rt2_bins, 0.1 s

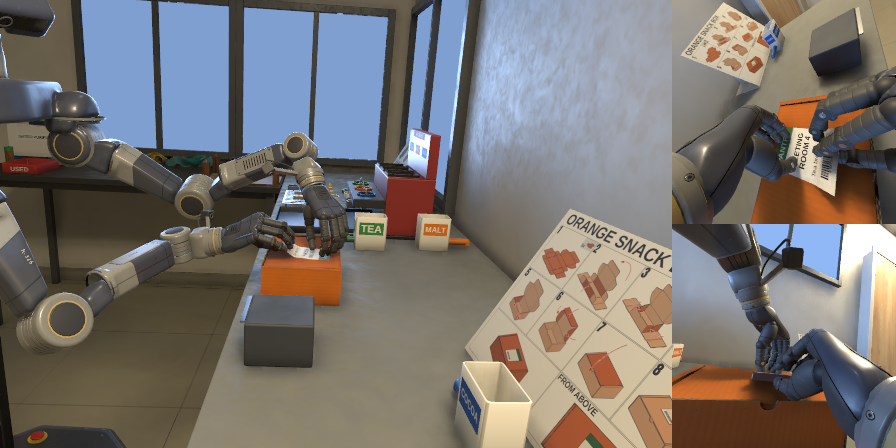R 601 81 887, 88 24 -40, 47 -33 82, 12, tips 13 30 124, 20 54 127, 5 61 124, -13 60 122, -28 58 109. L 672 84 875, 1 -1 -100, -58 81 -2, 32, tips 15 -23 124, 21 -70 125, 4 -70 125, -12 -71 122, -28 -73 109. Base. Camera 698 -956 1204, 1 97 -25, 100 1 6

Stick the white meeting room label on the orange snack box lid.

0 128 128 130 128 128 128 159 128 127 128 128 128 128 128 128 128 128 130 128 128 128 128 128 128 128 128 128 128 175 128 128 128 128 128 128 128 128 128 128 128 128 128 128 128 128 128 128
